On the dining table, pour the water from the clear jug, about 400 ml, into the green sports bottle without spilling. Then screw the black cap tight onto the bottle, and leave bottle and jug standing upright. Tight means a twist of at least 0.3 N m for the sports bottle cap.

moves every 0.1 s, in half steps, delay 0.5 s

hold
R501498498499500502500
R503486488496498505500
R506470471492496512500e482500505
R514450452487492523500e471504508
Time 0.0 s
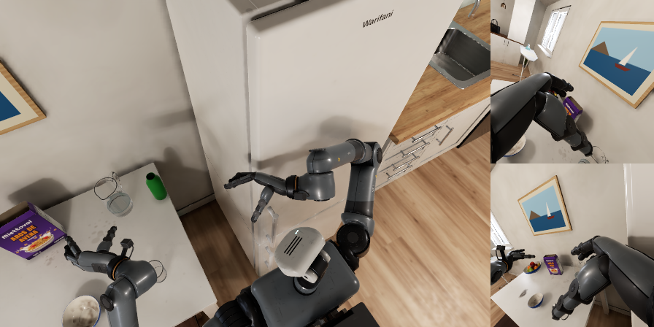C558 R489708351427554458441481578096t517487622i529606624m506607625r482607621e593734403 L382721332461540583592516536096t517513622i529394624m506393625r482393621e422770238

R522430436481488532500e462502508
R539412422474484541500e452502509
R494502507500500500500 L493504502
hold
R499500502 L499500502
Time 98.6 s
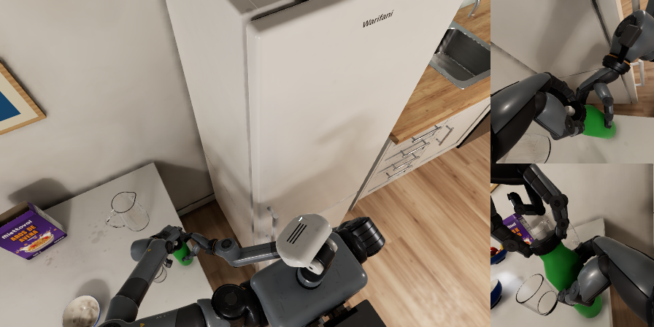C558 R421840357419547465460500592060t517509624i527585625m506585625r484582621e556805353 L419815357498600500448499415038t518481624i526427624m506426624r486457556e411718265

L498504499498600499500
L498504499498600501500e499522577
L499504502498600501500
L499504502498598501500
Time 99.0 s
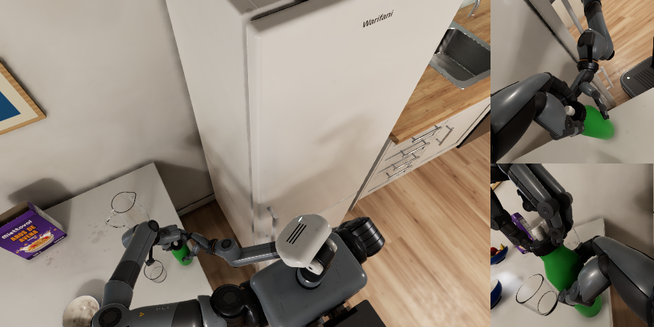C558 R421840357419547465460500592060t516509624i527585625m506585625r484582621e556805353 L418816356498600500408498462038t517481624i526427625m506426624r486457556e408724278

L499504502498598501500e510504559
L499504502498586501500
L500504500498570501500
L500504500499554502500t498470491i499516496e506496522
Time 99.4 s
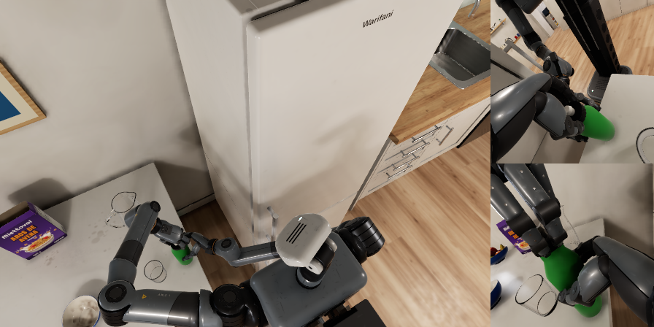C558 R421839358419547465460500592060t516509623i527585625m506585625r484582621e556805353 L418816356499600500406499534038t516481624i526427625m506426624r486457556e407729293

L498504499500542500500
L498504499500532500500
R500498500499496502500 L500504500500526500500
L500504500499518502500t494470491m500512497
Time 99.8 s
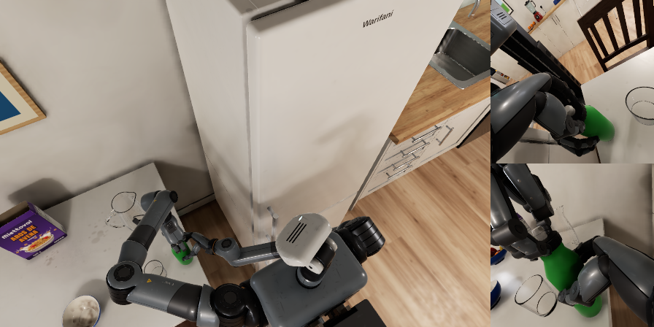C558 R421840358419547465461500592060t517509624i527585625m506585624r484582621e556805352 L418816357499600499446500584038t520481624i526426625m506427624r486457556e409730303

hold
L500504500500506500500
Lt491470491i499516496
Rt500530496i499483499m500491499
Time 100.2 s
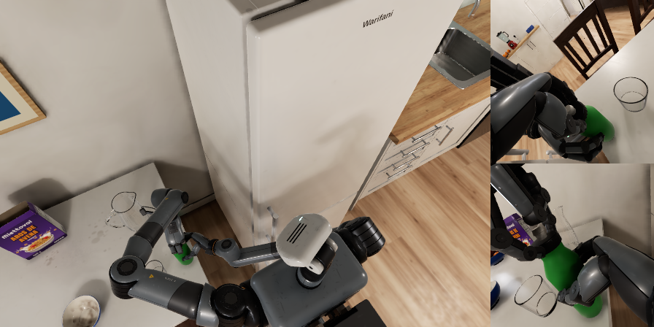C558 R421840358419548466461500592060t517509624i527585625m506585624r484581621e556805352 L418815357498600499470500595037t522481624i526426625m506427624r486457556e410729305

Rt500513499i500493500m500496500r500499500 L498502499
R502498499t500499500i500501500m500501500r500501500 L500502500500504500500
R502498499500496500500 L500500500t491470490i499516496
R501500496500498500500t500498500i500502500m500502500r500503500 Lt496471491i499516496m500515495
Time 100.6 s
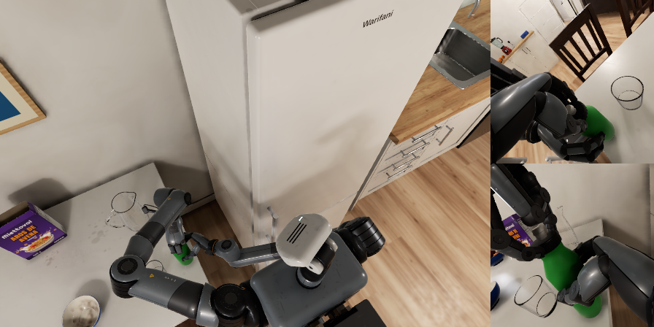C558 R421840358419547466462500592060t518509624i527585625m506585624r484581621e556805351 L418816357498600499473500596037t522481624i526426625m506427624r486457556e410729305

R501500496500500500500t500498500i500502500m500502500r500503500 L502500501500502500500t501472492i499515497m500517495
Rt500496499i500504500m500504500r500505500 L501498502500500500500
R501502498500500500500t500491499i501509500m500510500r499511500 L501498502t506472493i499514497
Rt500487500i501515499m500515500r499515500 L502498501502500501500
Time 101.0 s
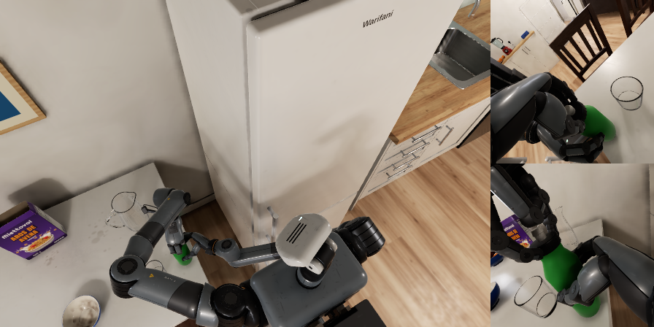C558 R421839358419547466461500592062t518507624i527587625m506586624r484582621e557805352 L418815357498600499473501596038t515480623i526426624m506425625r486457556e410729305

Rt500486499i501511499m500515500r499516500 L502498501t508472493
R504500501t500489498r499513500
R512498503501502498500i500503499
R522496504501504496500 Lt506470492m500516495
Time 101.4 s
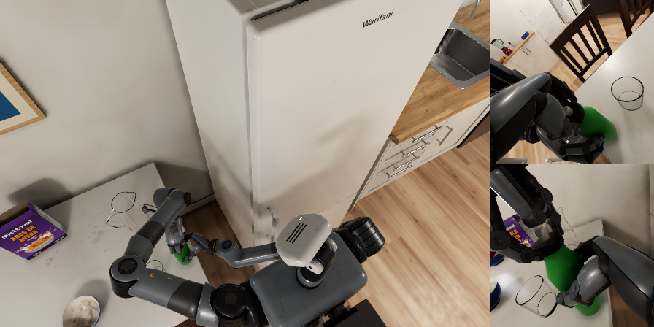C558 R421839357419547466461500592070t518504623i528591625m506590624r484586621e557805351 L418815357498600498474501596038t509480623i526428624m506424625r486457556e410729305

R537494508502506494500t500499500
R552490508502508494500i500501500e546508513
R561492505504510495500e556508509 L502494501
R567494498504508493500 L502488501
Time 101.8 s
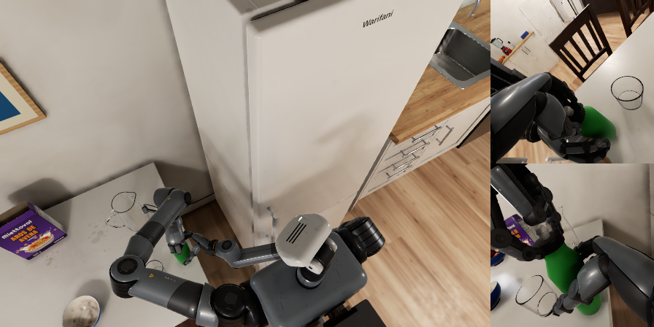C558 R422839357418547466462500592096t517489622i529604624m506607624r482606621e558805352 L418815357498600499474500596038t513481623i526428624m506425625r486457556e410729305

R569498492502506494500 L500482500t506470491
R565498489501506496500 L501478498
R552498492501506496500 L501474498
R535500493 L500474500
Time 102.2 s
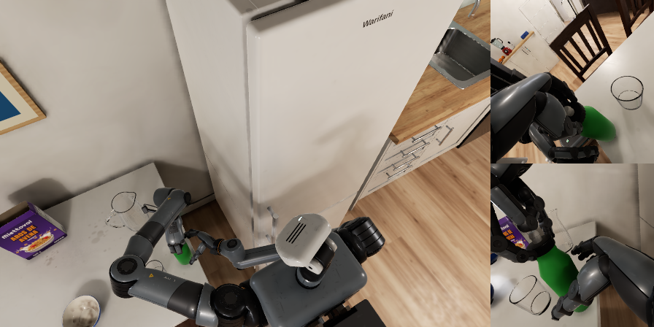C558 R431837359419551471467500594096t517487622i529607623m506607624r482607621e567807354 L418815357498600499474501596038t513481623i526427624m506425625r486457556e410729305

R518500497 L500478500
L500484500
L500490500
hold
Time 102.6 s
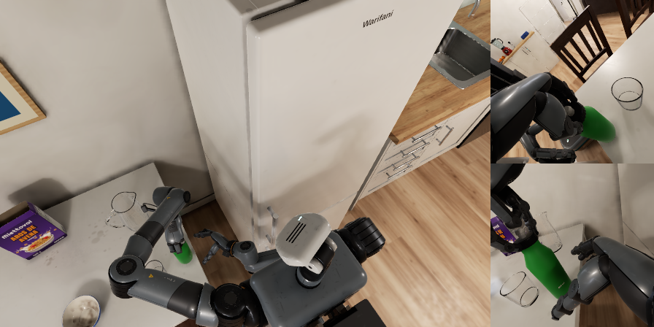C558 R445837358420555477472500596096t517487622i529606623m506607624r482607621e579808352 L418812357498600499474500597038t515481623i526427625m506425625r486457556e410728304

Lt505471492i499515496
hold
L502496501
hold
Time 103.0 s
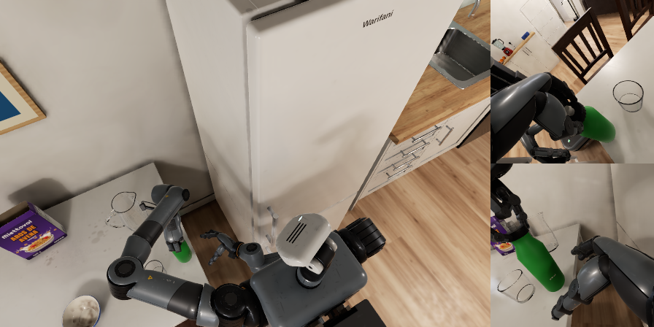C558 R448837357420556477473500596096t517487622i529606623m506607624r482607621e582809351 L418809357498600499474500596038t515481623i526427625m506425625r486457556e410726303

R500500500
R500502500
Re498498508
hold
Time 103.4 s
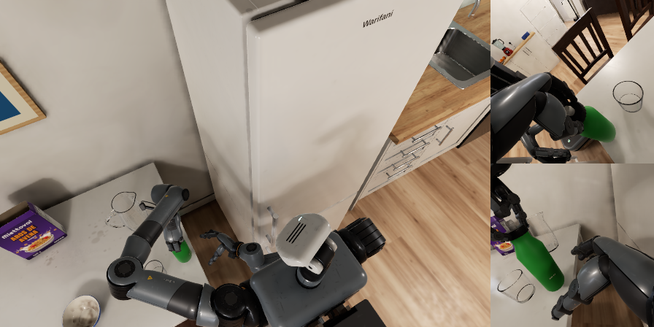C558 R448837357420556477472500596096t517487622i529606623m506607624r482607621e581809351 L418808357498600499474500596038t517481623i526427625m506426625r486457556e410726303

hold
hold
hold
hold
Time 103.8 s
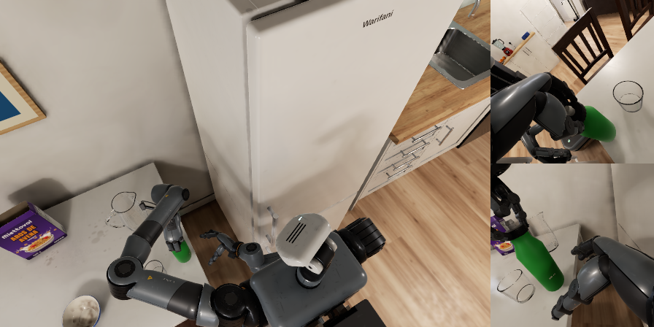C558 R448837357420555477472500596096t517487622i529606623m506607624r482607621e581808352 L418808357498600499474500596038t517481624i526427624m506426625r486457556e410726303

hold
hold
L500496500500494500500
L500496500500488500500
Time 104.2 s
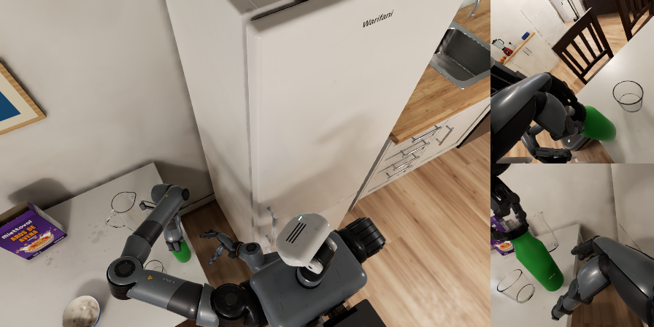C558 R448837357420555477472500596096t517487622i529606623m506607624r482607621e581808352 L418808357498600499474500596038t517481624i526427624m506426625r486457556e410726303

L499496502500482500500
L496496505500476500500
L493496509499472502500
L492496512499466502500
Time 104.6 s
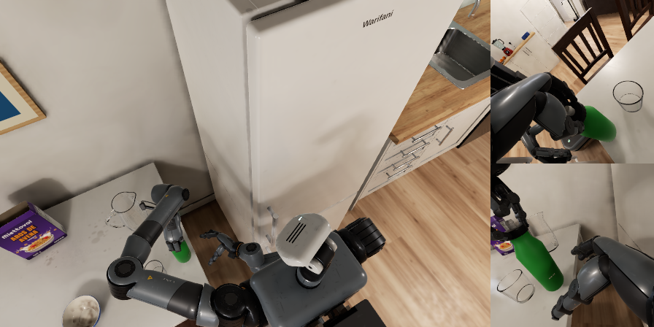C558 R448837357420555477472500596096t517487622i529606623m506607624r482607621e581808352 L418808357498600499473500596038t517481624i526427624m506426625r486457556e410726303

L491496516500462500500e502500509
L489496518500462500500e502500509
L488496520500462500500e501502502
L488496521502462501500e500502506
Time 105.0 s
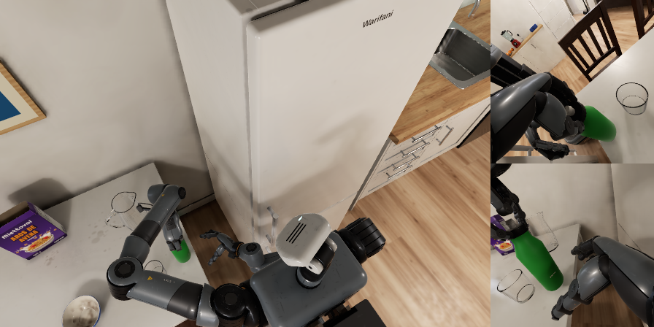C558 R448837357420555477472500596096t517487622i529606623m506607624r482607621e581808352 L417808358498600499459500591038t517481624i526427624m506426625r486457556e410727303

L487498523502462501500
L485496523500460500500
L485496525500460500500
L484496527500462500500
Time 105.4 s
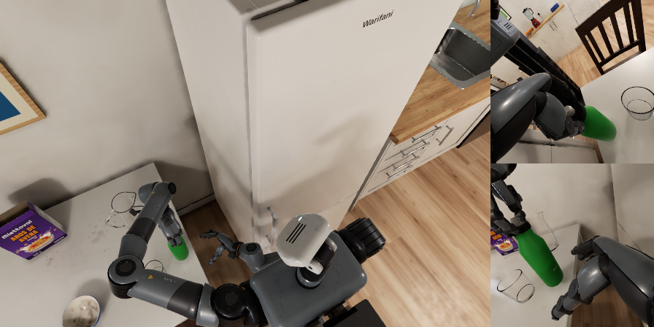C558 R448837357420555477472500596096t517487622i529606623m506607624r482607621e581808352 L415808362498600498435500576038t517481624i526427624m506426625r486457556e410728305

L486496529500462500500
L486496529501462502500
L485496531501462502500
L483496531500460500500e504500509
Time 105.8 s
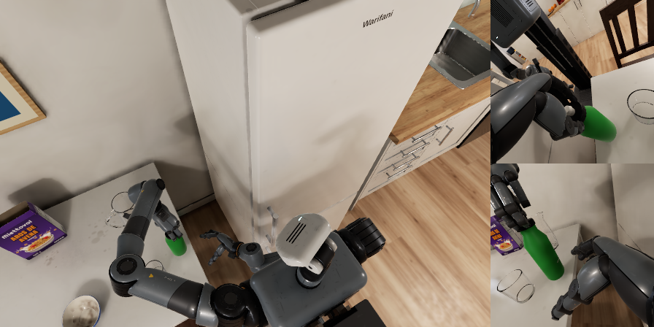C558 R448837357420556477472500596096t517487622i529606623m506607624r482607621e581808352 L411808367499600498415500553038t517481624i526427624m506426625r486457556e410729306

L483498531500460500500e504500509
L484496533502462501500e502500507
L484496533502462501500
L483494532501462502500
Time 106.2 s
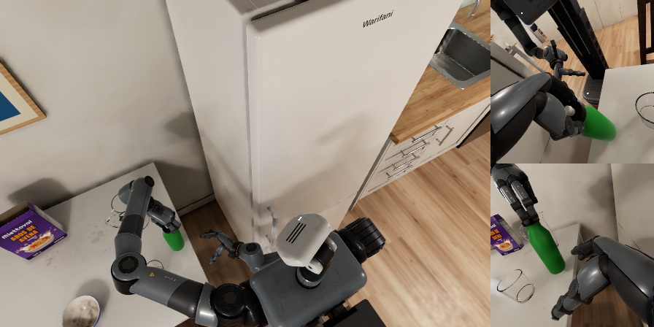C558 R448837357420556477472500596096t517487622i529606623m506607624r482607621e581808352 L408808374498600498404499527038t517481624i526427624m506426625r486457556e410731308

L484496533499462502500
L484496535500460500500
L483498537502460501500
L483496537502462501500
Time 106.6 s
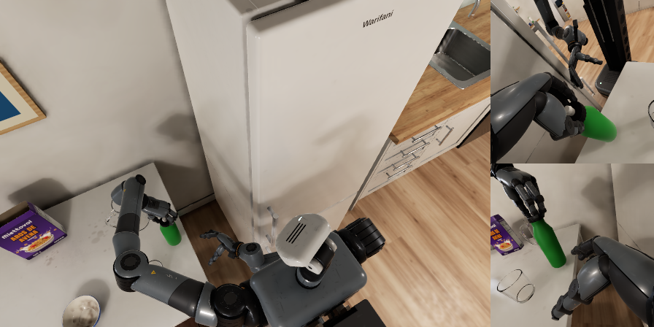C558 R448837357420555477472500596096t517487622i529606623m506607624r482607621e581809352 L404808381500600498400500498038t517481624i526427624m506426625r486457556e411731310

L484496535502462501500e502494507
L484496535501462502500
L483496537499462502500
L485496537500462500500
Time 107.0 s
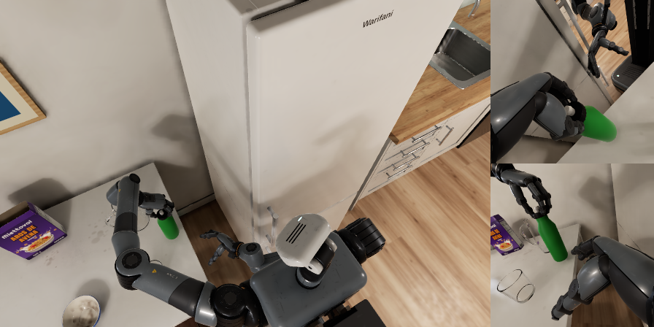C558 R448837357420555477472500596096t517487622i529606623m506607624r482607621e581809352 L400808389500600497405499468038t517481624i526427624m506426625r486457556e412733311

L485496537502460501500
L483496537501460502500
L484494535501462502500
L485494537502462501500e507488512
